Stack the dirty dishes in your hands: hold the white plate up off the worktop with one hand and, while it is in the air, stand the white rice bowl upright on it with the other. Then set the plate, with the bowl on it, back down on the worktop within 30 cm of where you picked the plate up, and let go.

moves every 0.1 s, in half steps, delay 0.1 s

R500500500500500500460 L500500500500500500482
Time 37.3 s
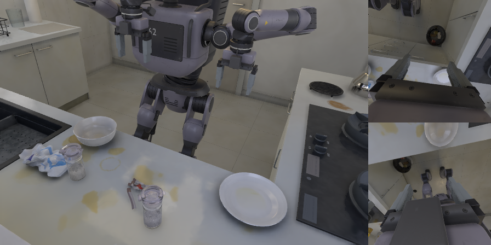C532 R463572455500600500410500544094e412528505 L548586437501600500590499455094e608536476

R494506500498504500460 L504506494496506498500
R486518500496510498460 L508516486492514496500
R470536498494518494500 L516532472482526492500
R454554496492528492500 L526548458472540488500
R448562497490534492462 L527554450468548486500e520568504
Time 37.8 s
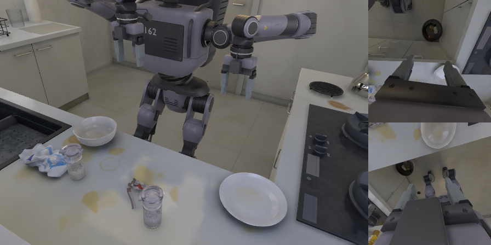C532 R459578455502600496415504553062e407529506 L551591432504599489582490443076e609540476

R450560497490534492500 L525554450470548484500e514514518
R450558497490532490500 L524552454470546484500e508466530
R444564497488536490500 L527554450466550484500
R438572497486540490500 L531562442462556484500
R434576497486542490500 L531566438460560482500
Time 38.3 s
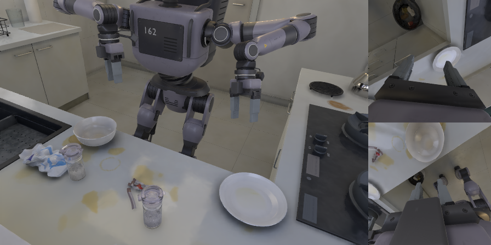C532 R444595454508598484439517577040e390537513 L559607418506590457545459421076e613542481

R434576495486542490500 L529564440460560482500
R436574495486540490500 L527562446462558482500
R442566497488536490500e464530534 L526556452466552484500
R454550498492528492500 L520544464474540488500
R472532498494518496500 L512530478482526492500
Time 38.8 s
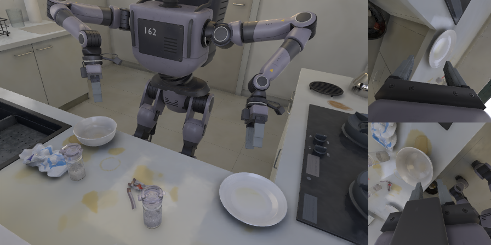C532 R427615452509595469472532591040e376547523 L567623403490571430495430429076e613542483

R486516498 L506514488490512496500
L504504496
R498500500500500500500 L502500500500500500500
hold
R500500500 L500500498
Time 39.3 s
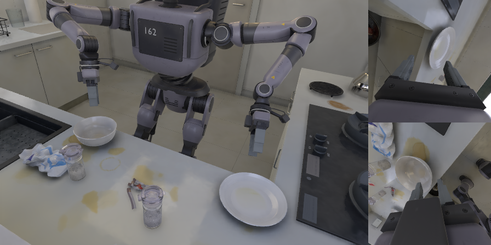C532 R424618452508594467478534591040e374549525 L568626400485567427487426434076e614546483

R502506498 L498510492
R504516496 L496526484
R506532492 L494544468
R508544490 L492558454
R508552486 L490562452
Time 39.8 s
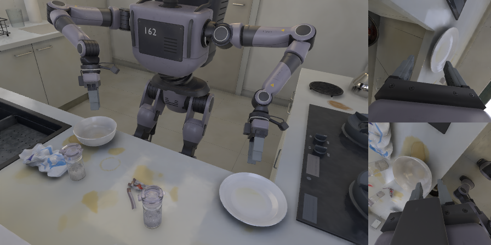C532 R425623451508594467478534591040e375551523 L567633395485567427487426434076e614552479

R506554484 L490556458
R506550484 L492544468
R504540486 L496532478
R502526490 L498520488
R500516496500500500460 L500512496
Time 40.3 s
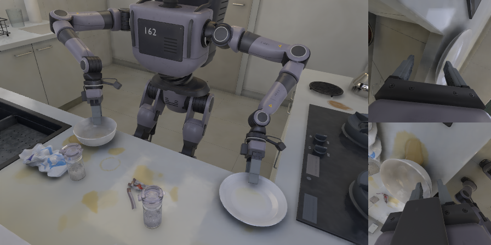C532 R427635447508594467478534591040e378559518 L565646386485567427487426434076e611569473

R500508498 L502506508
L504502518
L506500526
L508500532
L508502534
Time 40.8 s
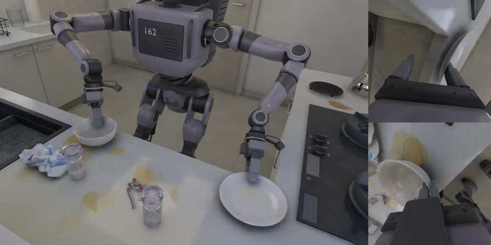C532 R427637447508594467478534591008e379560517 L566647390485567427487426435076e611568473

L508502534
L506502528
L502502520
L502502510
hold
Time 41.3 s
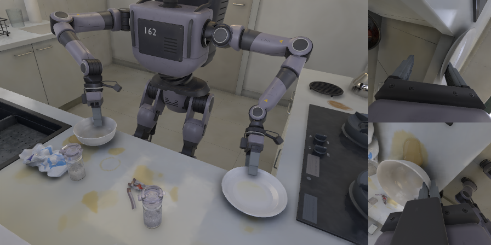C532 R427637447508594467478534591008e379560517 L567647397485566427487425435077e612563475

hold
L502490492502500500500
L502480482504500500460
L502474472502500500460
L500476472500500500460
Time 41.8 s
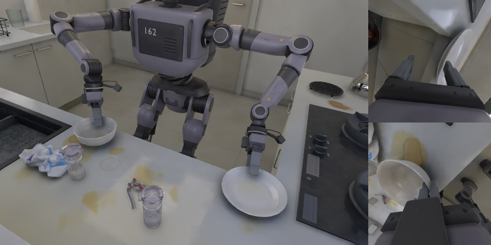C532 R427637447508594467478534591008e379560517 L567644394485568428487427433076e612562475

L500484478
L500490486500500500460
L500496494500500500484
hold
hold
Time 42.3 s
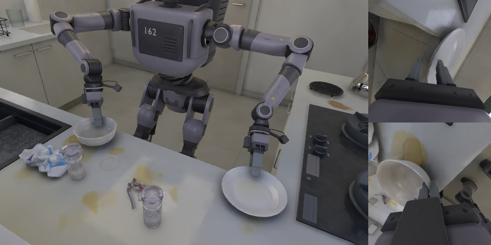C532 R427637447508594467478534591008e379560517 L568641390485568428487427433023e612562475

L498500500500500500480
hold
L500504504500500500500
hold
hold
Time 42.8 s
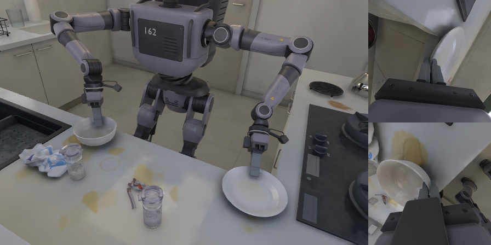C532 R427637447508594467478534591008e379560517 L567641390485567427486426434008e612562475

hold
R500488500 L502492502
R500472500 L502478502
R502450498e498470504 L500456498
R504434498e498462506 L498440498
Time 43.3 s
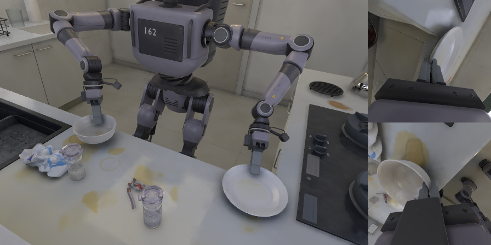C532 R427633447508594468478533592008e379559518 L568638390485568428487427433008e612560476

R512428490498492500500e504464500 L486434504496506500500
R526430480498482500500 L472438510492514502500
R542432466500474500500 L454446516490522504500
R556436457500468500500 L440456525488530504500
R556444457500466500500 L428466529488532502500
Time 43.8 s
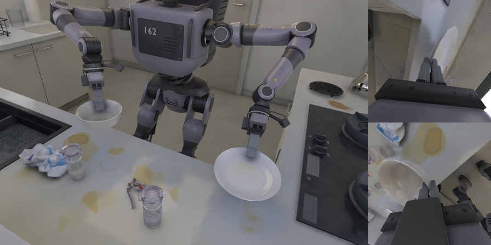C532 R434615441513594470464533587008e382550515 L560623394475565428479424439008e613549479

R552452459498468500500 L418474531490534502500
R546464464498474498500 L406484533494536502500
R540474470498480498500 L398490533496536502500
R534480474498482500500 L394494533498534502500
R532484474498484500500 L396496533498534502500
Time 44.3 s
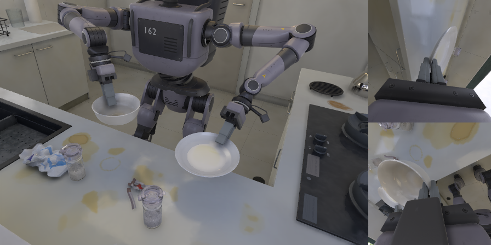C532 R447604431520594474443533575008e394549506 L535618402452561437461421453008e612551477

R532484474500484500500 L396496533496536502500
R532484476498484500500 L394494531496536502500e478620480
R532484478498486498500 L392494533498536504500
R530486478498486498500 L394494535498536502500
R522488482498490500500 L400496537498534502500
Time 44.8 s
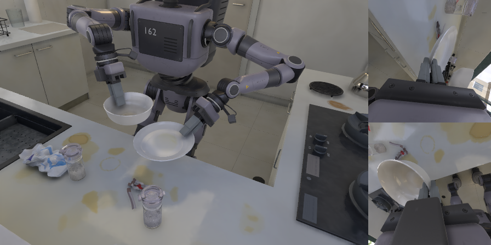C532 R456600424524594477432533566008e404550500 L506618412433561457448421468009e607578470

R514492490498494500500 L408496533498532502500
R506494494 L432498525498524502500
L458498516498514502500
R500498500500500498500 L482498508
L496496502
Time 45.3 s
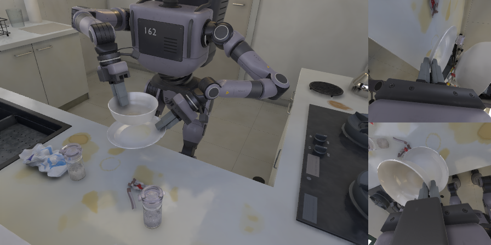C532 R459599422525594478429533562008e410550498 L487618418426561473442421481009e593593462

L500498500500500504500
hold
L502498500498500502500
hold
hold
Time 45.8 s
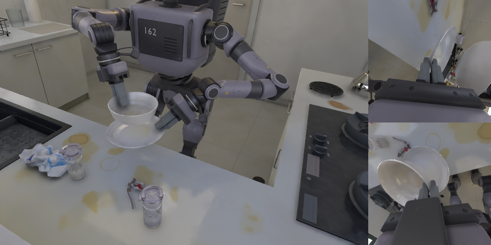C532 R459599422525594478430533563008e409550498 L487618418425560473443420481009e593593462

R500506502 L500502500500500506500
R500516504 L498506500500500510500
R500532506 L500504500498500510500
R500542508 L500500500498500508500
R500548508 L500498500498500506500
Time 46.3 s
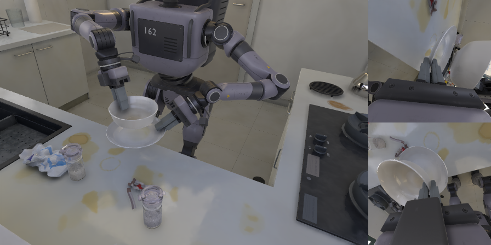C532 R459604423525594478430533563008e408552498 L487619418422556472447417482009e594594463

R498546508498500498500
R498536506
R500524502
R502516500 L498496500498500506500
R500508500 L498496500496500510500
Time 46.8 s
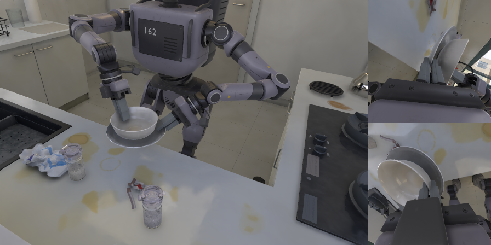C532 R459615425526594478430534562008e406557498 L487619418421555472448416482009e595594464

R500504502 L498494502496500512500
L498492502496500512500
L500494502498500510500
R500500500
hold
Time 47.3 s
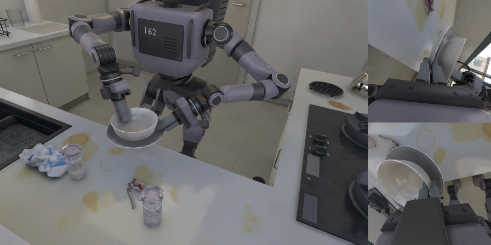C532 R459615425526594477430535562008e405558498 L487619418418550471453413484010e596594465

hold
R500502500500500500510
R500502500500500500507
hold
R500500500500500502500
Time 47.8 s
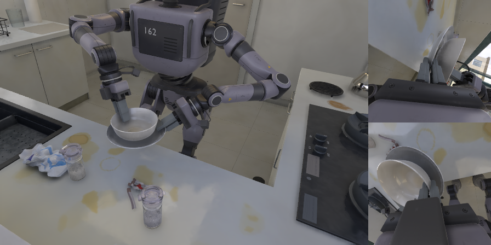C532 R459616425527594478430535562014e406558498 L487619418418550471453413484010e596594466

L500496500
hold
hold
hold
hold
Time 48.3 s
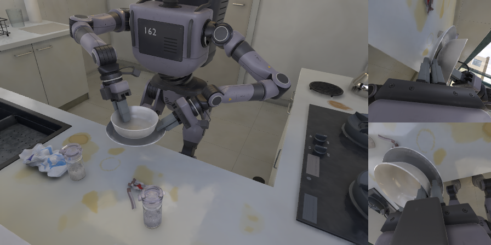C532 R459616425526594478430534562015e406558498 L486619418418550471453413484009e596594465

hold
R498494502500500500513
R496486504
R492470508
R488454512
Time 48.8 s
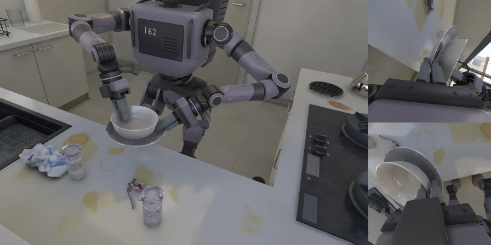C532 R458614425526594478429534562015e405557499 L486619418418549471453413484009e596594466

R482442518e476462516
R474436524 L500496500
R460442536 L506496496500498502500
R446452549 L516496492502496502500
R441466555 L536494482504494500500
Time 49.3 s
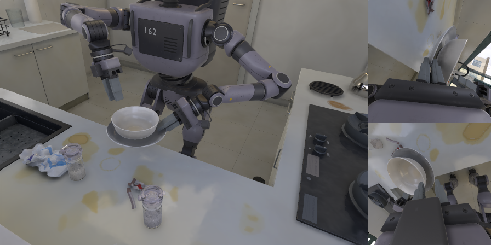C532 R450598432526594478430534562028e397548504 L488619417419550471453413482009e597593466

R443476555 L554494471504490500500
R456486542 L574494459502484500500
R470494526 L588496451502482500500
R486500512 L593498445500480502500
R496500504 L593504445500480502500
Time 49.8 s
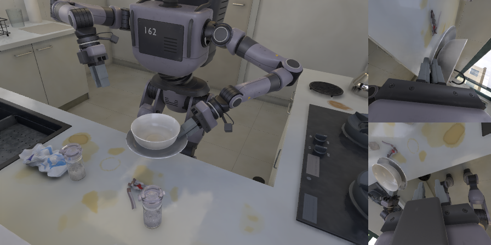C532 R438593443526594478430534562028e383546515 L506618408424553463454415473009e605581469

L589512449500480502500
L582520453498480502500
L574534457498482500500
L566544461500484500500
L556548467500486500500
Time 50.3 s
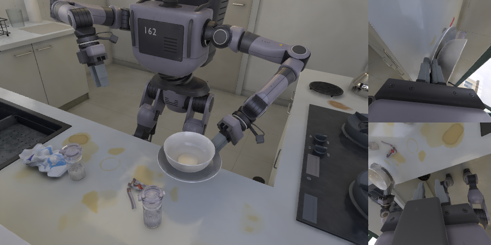C532 R438593443526594478430534562028e383546516 L529625395432553450459415466009e611569473

L548548472500486500500
L534542480500490500500
L522536486498494502500
L510528492498496502500
L502520496
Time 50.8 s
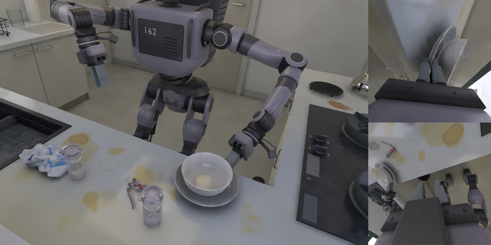C532 R438594443526594478430534562028e383546515 L540637389437555444462416461009e610576475

L496510498
L496508500
hold
L496510500
hold
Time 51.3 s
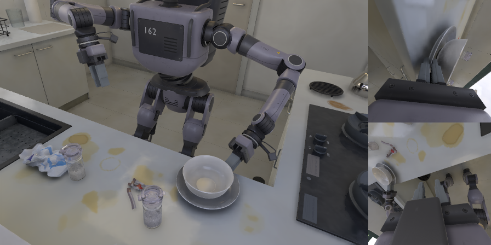C532 R438593443526594478430534562028e383546515 L541639389438554443462416461009e610579475

hold
hold
hold
hold
R500502496
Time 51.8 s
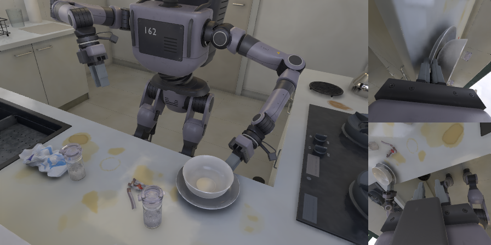C532 R438593443526594478430534562028e383546515 L541639389438554443462416461008e610579475

hold
hold
R500500500
L496510500500500500510
L498506500502500500505
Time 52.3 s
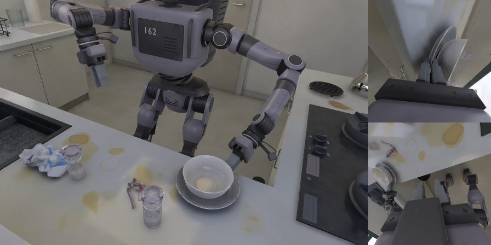C532 R438594443526594478430534562028e383546515 L541639389438554443462416462008e610579475

L498502500502500502509
R500500498
L502508504
hold
L502508504
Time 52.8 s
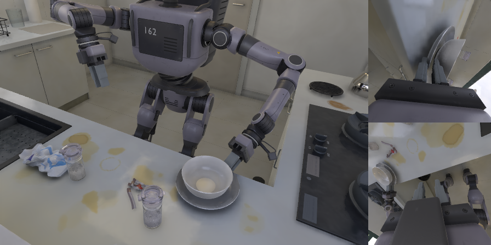C532 R437594443526594478430534562028e383546515 L540638388438554443462416462016e610578475

L504506506
L510504510
L518496516
L526488522
L524484520
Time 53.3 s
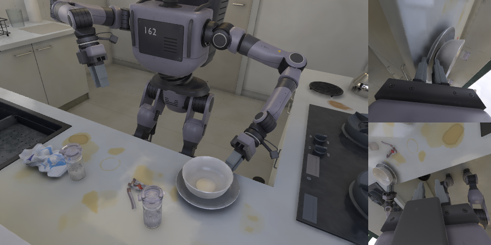C532 R438594443526594478430534562028e383546515 L543637390438554443463416461017e611577476

L518486518
L516484516
L516484514
L518482514500500500528
L526470522
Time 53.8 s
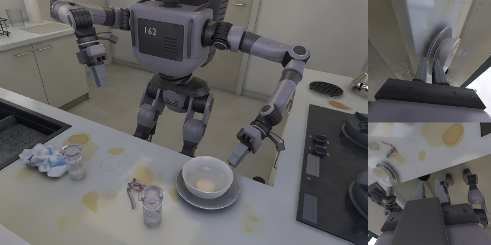C532 R438594443526594478430534562028e383546515 L547633395437554444462416461017e615571481

L540454536e523528580
L550446541e519546598
L550446539e507552588
L536458532e499546566
L522472522e494538542
